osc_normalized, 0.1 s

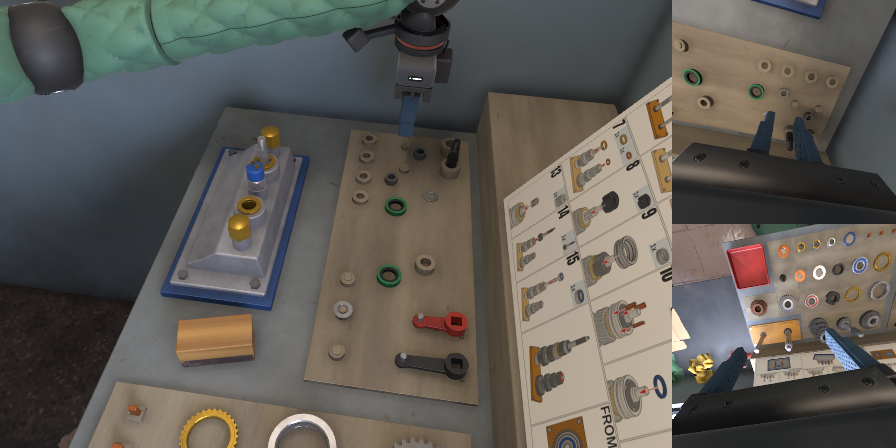R 633 -105 400, 0 0 -100, 0 100 0, 110. L 787 731 123, -1 -1 -100, 9 100 -1, 26. Base. Camera 710 112 601, -2 65 -76, 100 6 2

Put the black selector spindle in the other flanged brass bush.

[0.000, 0.000, 0.000, 0.000, 0.000, 0.000, -1.00, 0.126, 0.034, -0.029, 0.000, 0.000, 0.000, 0.52, 0.000, 0.000, 0.000]
